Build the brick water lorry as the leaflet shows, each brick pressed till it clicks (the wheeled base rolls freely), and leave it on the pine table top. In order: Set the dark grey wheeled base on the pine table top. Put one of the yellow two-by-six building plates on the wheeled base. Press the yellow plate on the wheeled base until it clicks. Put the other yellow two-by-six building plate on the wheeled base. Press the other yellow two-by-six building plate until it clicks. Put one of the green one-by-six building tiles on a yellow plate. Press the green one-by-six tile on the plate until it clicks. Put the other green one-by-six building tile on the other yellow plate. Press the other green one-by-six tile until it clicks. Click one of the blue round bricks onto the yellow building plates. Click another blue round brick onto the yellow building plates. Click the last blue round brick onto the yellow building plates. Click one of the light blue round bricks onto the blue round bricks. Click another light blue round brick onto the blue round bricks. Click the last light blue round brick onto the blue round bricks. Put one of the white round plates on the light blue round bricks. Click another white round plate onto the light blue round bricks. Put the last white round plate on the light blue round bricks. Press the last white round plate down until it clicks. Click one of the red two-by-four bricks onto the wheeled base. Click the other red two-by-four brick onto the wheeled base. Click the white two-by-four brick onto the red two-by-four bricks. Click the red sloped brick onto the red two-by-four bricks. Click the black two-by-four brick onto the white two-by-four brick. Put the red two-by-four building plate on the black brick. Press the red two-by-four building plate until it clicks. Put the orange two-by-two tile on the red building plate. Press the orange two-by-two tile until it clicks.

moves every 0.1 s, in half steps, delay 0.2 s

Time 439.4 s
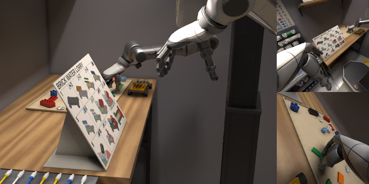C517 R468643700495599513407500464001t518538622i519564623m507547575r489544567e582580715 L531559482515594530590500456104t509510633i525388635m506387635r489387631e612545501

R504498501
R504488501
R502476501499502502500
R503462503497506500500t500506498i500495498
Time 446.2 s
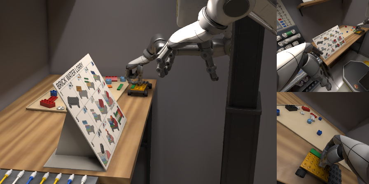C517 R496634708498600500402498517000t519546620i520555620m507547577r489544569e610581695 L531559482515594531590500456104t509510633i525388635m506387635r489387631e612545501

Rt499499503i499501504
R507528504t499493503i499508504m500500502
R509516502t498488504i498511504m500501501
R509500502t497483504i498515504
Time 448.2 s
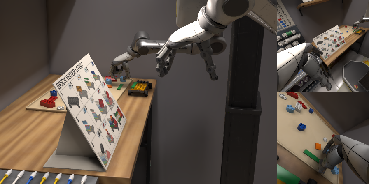C517 R478635732502599514401500514013t516530622i518572624m507547580r489544571e591581710 L531559482515594530590500456104t509510633i525388635m506387635r489387631e612545501

hold
R502516501
R502530501
R502536501
R502534501
R502526501500498500500
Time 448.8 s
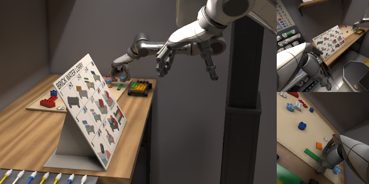C517 R478637732502599514401500514013t516530622i518572624m507547580r489544571e591581709 L531559482515594530590500456104t509510633i525388635m506387635r489387631e612545501

R503518500
R504510501
R504506501
Ri500499500
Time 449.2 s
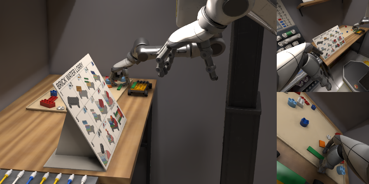C517 R478643732502599514401500514013t516530622i518572624m507547580r489544571e590582708 L531559482515594530590500456104t509510633i525388635m506387635r489387631e612545501

hold
Rt500502500i500498500
Rt501505500i501495500
Rt501505500
Rt501505500i501495500
Rt501505500i500495500
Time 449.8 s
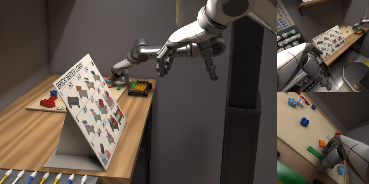C517 R478643732502599514401500514009t517533622i518569624m507547580r489544571e590582708 L531559482515594530590500456104t509510633i525388635m506387635r489387631e612545501

Rt501505500i500495500
Rt501505500i500496500
Rt500502499i500499499
Rt501505498i501496498m500500498r500500498
Rt500505498m500500497r500500497
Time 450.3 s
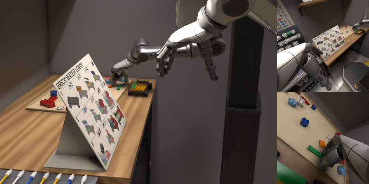C517 R478643732502599514401500514002t518538623i518565623m507547580r489544571e590582708 L531559482515594530590500456104t509510633i525388635m506387635r489387631e612545501

Ri501495498m500500496r500500497
Rt500505499m500500497r500500497
Rt500505499m500500497r500500497
Rm500500497
Rr500501498
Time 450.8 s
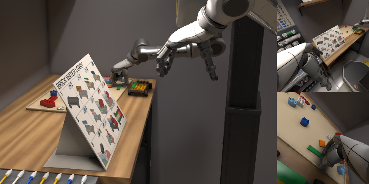C517 R478643732502599514401500514001t518538622i519564623m507547576r489544568e590582708 L531559482515594530590500456104t509510633i525388635m506387635r489387631e612545501

hold
R502496501
R502486501
R503468503499502502500
R507452498496502502500t501506497i501494498m500501499r500500499
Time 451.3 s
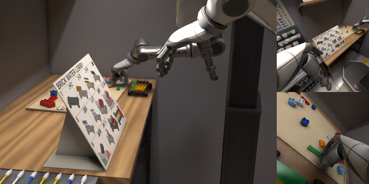C517 R478643732502599514401500514001t518539623i519564623m507547573r489545565e590582708 L531559482515594530590500456104t509510633i525388635m506387635r489387631e612545501

R523440486492502503500t501507497m500501498r500501497
R546436472490504505500t501506497m500500497
R575460451488506505500t500507498m500500497r500501497
R594488436486506507500t500507498i501492497m500501497
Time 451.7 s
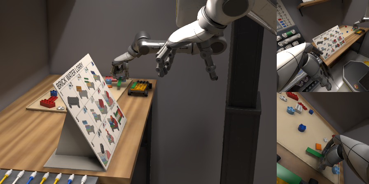C517 R480633730501599511401499515001t518539622i519564623m507548572r489545564e593580710 L531559482515594530590500456104t509510633i525388635m506387635r489387631e612545501

R599502430486506507500t500508498r500501498
R595506434488504505500t500508497
R573514450489502504500t500508497
R550520467493502502500t500508496
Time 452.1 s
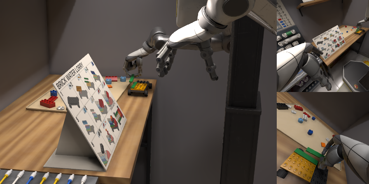C517 R497627718496600503402496519001t518539623i519564624m507549568r489546561e613577700 L531559482515594530590500456104t509510633i525388635m506387635r489387631e612545501

R525516484t500507497i501493497
R510508495t500504498i501495498
Rt500503499i501496498m500499501r500499502
Rm500499503
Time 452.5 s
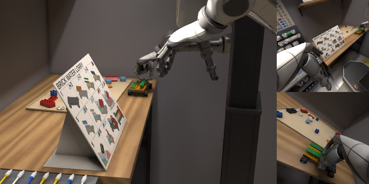C517 R508629709494600498402495521001t518539622i519564624m507549568r489547560e624574692 L531559482515594530590500456104t509510633i525388635m506387635r489387631e612545500

Rt500504499r500499503
Rt500504499
hold
hold
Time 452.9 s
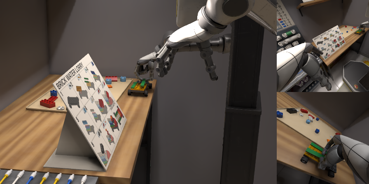C517 R508629709494600498402495521001t518539622i519564624m507548571r489546562e624574692 L531559482515594530590500456104t509510633i525388635m506387635r489387631e612545501

R507510504492504503500
R510516506486506507500
R509516505490504505500
R506512502
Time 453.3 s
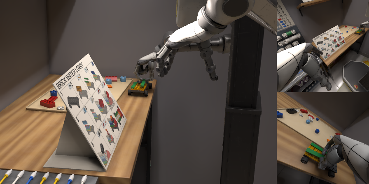C517 R508630709494600496403495522001t518539623i519564624m507548571r489545563e624574692 L531559482515594530590500456104t509510633i525388635m506387635r489387631e612545501

hold
R502506501
hold
hold
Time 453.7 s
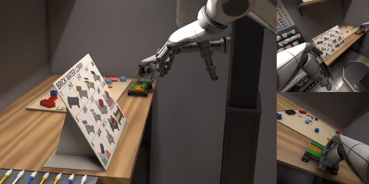C517 R509632710492599492403494524001t518539623i519564624m507548571r489545563e625573692 L531559482515594530590500456104t509510633i525388635m506387635r489387631e612545501

hold
R504506501
R504510501
R502508501
R499506502m500500501
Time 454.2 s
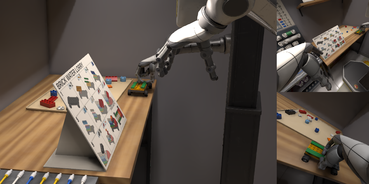C517 R509633710492599492403494524001t518539623i519564624m507548571r489545563e625573691 L531559482515594530590500456104t509510633i525388635m506387635r489387631e612545501

R503506503t500505498i500495498
R507506501t500507498m500500499r500500499
Ri501494498m500501498r500501498
R503504500t500508497i501493497m500500497
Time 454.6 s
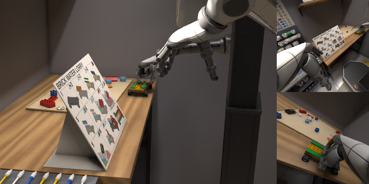C517 R509633710491599492403494524001t518538623i519564623m507548572r489545563e625573691 L531559482515594530590500456104t509510633i525388635m506387635r489387631e612545501

Rt501508497i502491496m500501498r500501498
Rt500508497m500500498
Rt500508497
Rt500508497i501492497
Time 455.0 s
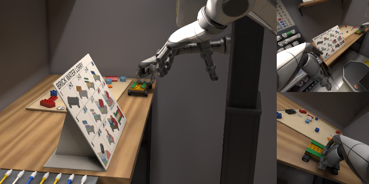C517 R509633710491599492403494524001t518539623i519564624m507548569r489547561e625573691 L531559482515594530590500456104t509510633i525388635m506387635r489387631e612545501

Rt501506498i501494498
Rt500502499i500498499
R502502501t500499500i500501500
hold
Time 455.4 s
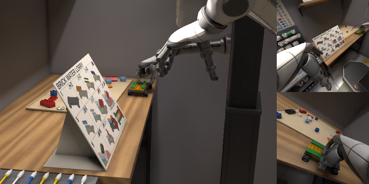C517 R509633710491599492403494524001t518539623i519564624m507548568r489547561e625573691 L531559482515594530590500456104t509510633i525388635m506387635r489387631e612545501

R502498501t500499500i500502500
R503492503t500498500
R503488503t499495500i499504500m500499504r500499503
R504492501t499494500i499504500m500499506r500498505
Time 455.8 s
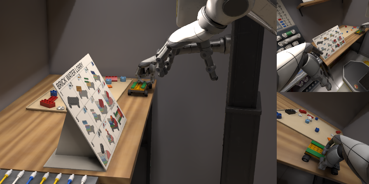C517 R509633710492599492403494524002t518538623i519565624m507548568r489547561e625573691 L531559482515594530590500456104t509510633i525388635m506387635r489387631e612545501

R503498500i499503500m500498508r500499506
Ri500501500m500500507r500499506
R502502501m500500506r500499505
R502502501500498500500t500502500i500498500m500501504r500498504
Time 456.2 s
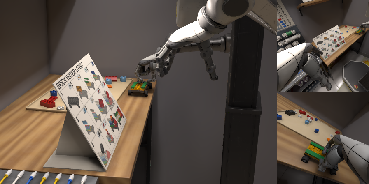C517 R509631710492599492403494524009t517533622i518569624m507547574r489545565e626573692 L531559482515594530590500456104t509510633i525388635m506387635r489387631e612545501

R503504497503496497500t501506500i500495500
R501504493505496494500
R499504489508496494500t501506500i501495500r500500501
R499504489508494494500t501506500i501495500
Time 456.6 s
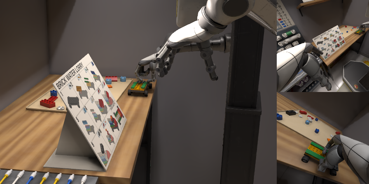C517 R509631709493599492403495523008t517534623i518568624m507547580r489543571e625573693 L531559482515594530590500456104t509510633i525388635m506387635r489387631e612545501

R499504489507494492500t501506500i501495500
R501504490507496492500t501506500i500495500
R501506493t501505500i500495500
R501508498501498498500i500495500
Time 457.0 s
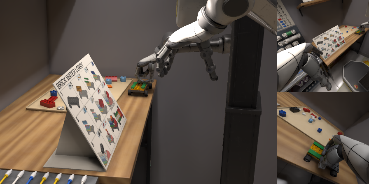C517 R509631707498600498402498519000t518541623i519562624m507547580r489543571e623574692 L531559482515594530590500456104t509510633i525388635m506387635r489387631e612545501

R502518501t501504498i501496498
R503528503t501506498i501494497m500500496r500500497
R506536500t501504499i501497499
R507538501t501512495i502489495r500500497
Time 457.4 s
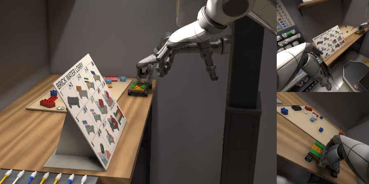C517 R508632706500600500402500517000t519545623i519558624m507547580r489543572e622575692 L531559482515594530590500456104t509510633i525388635m506387635r489387631e612545501

R509536502t503521491i504481490m500500497r500500497
Rt503526488i504477487m500500497r500500497
Rt503525489m500500497r500500497
Rt503525489i504479488m500500497r500501497
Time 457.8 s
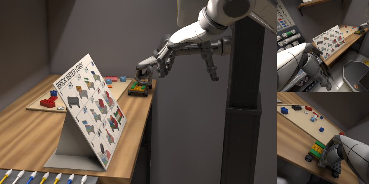C517 R508634706499600500402499517000t519546620i520556620m507547576r489543568e621576691 L531559482515594531590500456104t509510633i525388635m506387635r489387631e612545501

Rt499498503i499502504m499500507r500500506
R509530502t498493503i498507504m500500504r500500506
R509516502t498490503i498510504r500500506
R509498502t498487503i498514504m500500502
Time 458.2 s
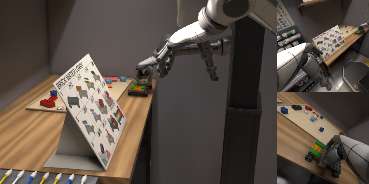C517 R508634706499600500402499517000t519546620i520555620m507547573r489544565e621576692 L531559482515594531590500456104t509510633i525388635m506387635r489387631e612545501

R507480501t497483503i497520504
R504468501t498485501i497519502
R503460500t499493500i499507500m500500502
R503462500t500499499i500499499m500500501
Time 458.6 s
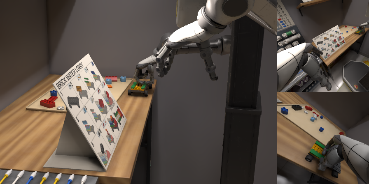C517 R508632706500600500402500517008t517534622i518569624m507547579r489544571e622575692 L531559482515594530590500456104t509510633i525388635m506387635r489387631e612545500

R504478501t500501500
Rt500501500
Ri500499500
hold
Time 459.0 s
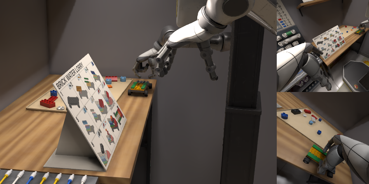C517 R509624706500600500402500518018t516527622i517575624m507547580r489544571e623574694 L531559482515594530590500456104t509510633i525388635m506387635r489387631e612545500

hold
Rt499498503i500504505m500500505
Rt497488510i499516511m499503521
Rt495474512i505529512m498525545
Rt494469507i507531506m500557548
Rt496474501i507518501m501560532
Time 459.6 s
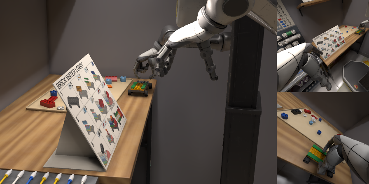C517 R509624706500600500402500517029t514521629i517585632m506547594r489544571e623574694 L531559482515594530590500456104t509510633i525388635m506387635r489387631e612545501

Ri505509498m502537510
Rm501518500
hold
Rm500505500
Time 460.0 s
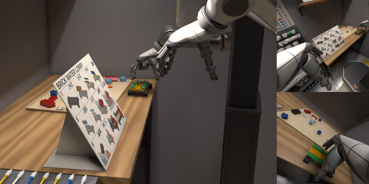C517 R509624706500600500402500517101t509491633i525610635m507607635r489544571e623574694 L531559482515594530590500456104t509510633i525388635m506387635r489387631e612545501

R494502500500498500500t501504501i500495501m500494501
R474502499500494500500t501508501i500491501m500490501
R453502496499490502500t502510501i500489501m500488500
R426502493499486502500t502511500i500489500m500489500
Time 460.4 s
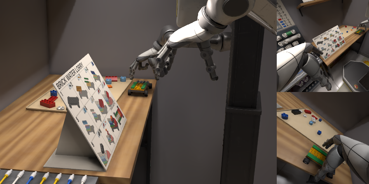C517 R507624706500600500401500516101t509492634i526609635m507609636r489544571e622574695 L531559482515594530590500456104t509510633i525388635m506387635r489387631e612545501

R407504490500480500500t502509500i500490500m500490500
R396506488500478500500t501509500i500490500m500489500
R392508490500478500500t501509500i500490500m500489500
R390510489499478502500t502510500i500491500m500495500
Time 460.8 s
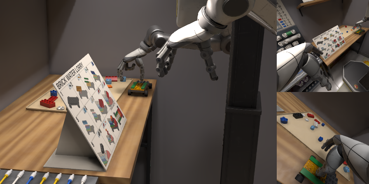C517 R490625704500600500400500504074t511505634i526595636m507595636r489544571e607578703 L531559482515594530590500456104t509510633i525388635m506387635r489387631e612545501

R393512488500476503500t501508500i500496500m500495500
R399514488500478503500t500502500i500497500e375506521
R414516491499482502500m500499500e389504511
R443524495499488502500t500505499i500495499m500496499r500500499
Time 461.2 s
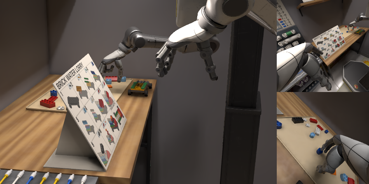C517 R466627701501600501401501487054t513516634i526586636m507586636r489544571e583581712 L531559482515594530590500456104t509510633i525388635m506387635r489387631e612545501

R470526498500492503500t500502500i500499500m500500499r500499500
R491516498i500501500r500499500
Rt500499500i500502500
hold
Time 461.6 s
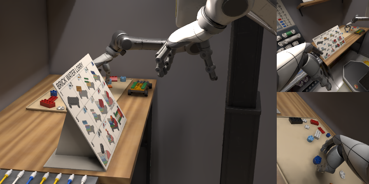C517 R454632700500600500402500478049t513518634i526583635m507584635r489543571e568582714 L531559482515594530590500456104t509510633i525388635m506387635r489387631e612545501

Rr500501500
hold
hold
R503502503
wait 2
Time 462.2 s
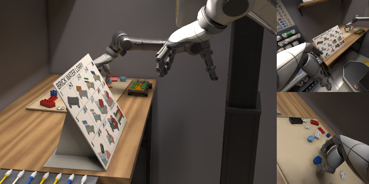C517 R455632699500600500402500479051t513517634i526584635m507585635r489544571e568582713 L531559482515594530590500456104t509510633i525388635m506387635r489387631e612545501

hold
R502514501500502500500t500503500i500497500m500498500
R503526503t501505500i500495500m500496500
R503528503
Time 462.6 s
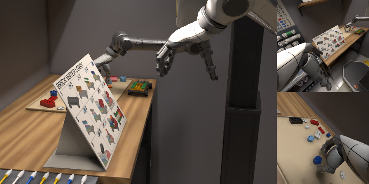C517 R455632700500600500402500479051t513517634i526584635m507585635r489544571e569582713 L531559482515594530590500456104t509510633i525388635m506387635r489387631e612545501

R503524503500502500500t501504500i500495500m500496500
R502518501t501503500i500495500m500496500
R503512500t501503500m500496500
Rt501503500i500496500m500496500
